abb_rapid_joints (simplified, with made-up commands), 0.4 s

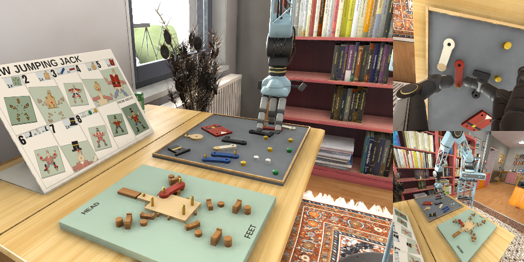R joints 26 52 -32 126 75 26 -174, 356 -404 40, 0 0 -100, 59 80 0, 18, tips 0 -22 158, 30 124 157, 0 20 160, -30 124 158. Torso joints 661. Base. Camera 931 579 421, -25 -90 -35, -96 28 -1
MoveAbsJ [25.6,51.9,-32.1,125.6,75.4,25.6,-174.1], v10, fine, tool0;
g_MoveTo 18.0;
Set_thumb [0.0,-21.8,157.9];
Set_index [30.3,124.5,157.0];
Set_middle [0.0,19.6,159.8];
Set_ring [-30.3,123.5,158.1];
Set_torso [660.7];
Set_base [0.0,0.0,0.0];

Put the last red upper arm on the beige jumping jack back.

MoveAbsJ [29.7,52.0,-26.9,125.1,75.1,21.7,-174.5], v60, fine, tool0;
g_MoveTo 18.1;
Set_thumb [0.0,-22.0,157.9];
Set_index [30.3,125.4,156.3];
Set_middle [0.0,19.7,159.7];
Set_ring [-30.3,124.3,158.0];
